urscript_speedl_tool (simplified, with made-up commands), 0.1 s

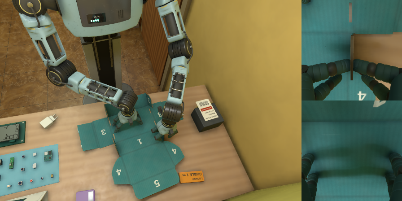R -19 901 392, 0 100 -1, 93 0 37, 112, tips 19 -66 131, 19 66 131, -19 66 131, -19 -66 131. L 156 869 330, 1 100 -3, 93 0 36, 0, tips 19 6 108, 19 -6 108, -19 -24 129, -19 24 129. Base. Camera 915, 9 86 51, 99 -11 0

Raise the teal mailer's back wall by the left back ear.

right: speedl(in_tool([0.000, 0.000, 0.000, 0.00, 0.00, 0.00]), a=5)
right: rq_move(25)
right: set_thumb([0.000, 0.000, 0.000])
right: set_index([0.000, 0.000, 0.000])
right: set_middle([0.000, 0.000, 0.000])
right: set_ring([0.000, 0.000, 0.000])
left: speedl(in_tool([0.081, 0.002, -0.019, 0.01, -0.22, 0.00]), a=5)
left: rq_move(255)
left: set_thumb([0.000, 0.000, 0.000])
left: set_index([0.000, 0.000, 0.000])
left: set_middle([0.000, 0.000, 0.000])
left: set_ring([0.000, 0.000, 0.000])
set_base([0.000, 0.000, 0.00])
